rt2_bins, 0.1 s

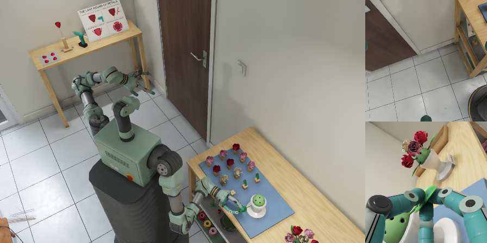R 209 -540 133, -10 -99 -4, -4 4 -100, 4, tips 0 -10 147, 8 5 146, -8 5 146. L 419 223 493, 65 -32 -69, -33 -94 13, 142, tips 0 82 147, 71 -41 147, -71 -41 147. Base. Camera -583 -760 1708, 54 39 -74, 56 -83 -4

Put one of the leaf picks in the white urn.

0 130 127 128 128 128 128 255 128 128 128 128 128 128 128 128 128 128 128 128 128 128 128 0 128 128 128 128 128 128 128 128 128 128 128 128
